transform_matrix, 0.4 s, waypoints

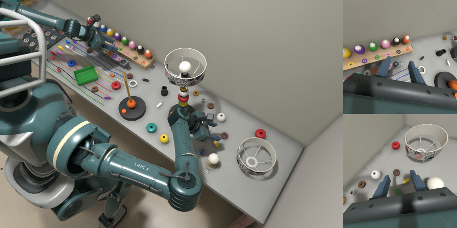R 452 -465 105, 52 -54 -67, -71 -71 2, 55. L 531 163 160, 61 -35 -71, -50 -87 0, 47. Base. Camera -42 -616 1026, 42 32 -85, 60 -80 -1
right matrix: 0.480 -0.706 0.521 0.452 -0.461 -0.708 -0.535 -0.465 0.747 0.017 -0.665 0.105; gripper: 0.055
left matrix: 0.612 -0.500 0.612 0.531 -0.357 -0.866 -0.351 0.163 0.706 -0.004 -0.709 0.160; gripper: 0.047
base: 0.000 0.000 0.000

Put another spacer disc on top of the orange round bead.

right matrix: 0.544 -0.640 0.543 0.489 -0.443 -0.768 -0.461 -0.477 0.713 0.010 -0.701 0.066
left matrix: 0.613 -0.500 0.612 0.531 -0.357 -0.866 -0.351 0.163 0.705 -0.003 -0.709 0.160
